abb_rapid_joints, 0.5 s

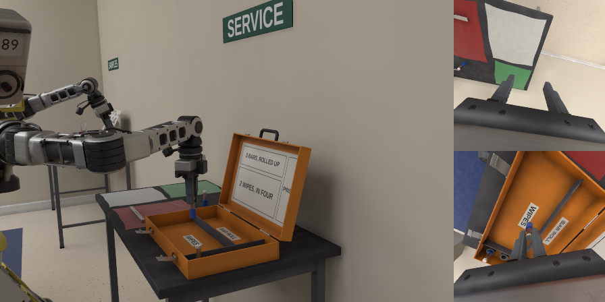R joints 87 76 -81 93 -90 96 -102, 423 -441 130, 0 1 -100, 88 48 1, 12. L joints 111 53 -89 94 -86 87 -153, 520 251 271, 36 -10 -93, 26 96 0, 60. Torso joints 354. Base. Camera -260 -1393 450, 64 75 -16, 75 -66 -3
T_ROB_R: MoveAbsJ [87.2,75.7,-80.9,92.6,-90.1,96.2,-101.9], vmax, fine, tool0;
T_ROB_R: g_MoveTo 12.1;
T_ROB_L: MoveAbsJ [111.2,52.8,-89.4,94.2,-85.7,86.8,-152.9], vmax, fine, tool0;
T_ROB_L: g_MoveTo 59.6;
Set_torso [353.9];
Set_base [0.0,0.0,0.0];

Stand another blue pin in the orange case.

T_ROB_R: MoveAbsJ [85.6,83.3,-79.1,80.6,-91.7,96.1,-119.1], vmax, fine, tool0;
T_ROB_R: g_MoveTo 0.0;
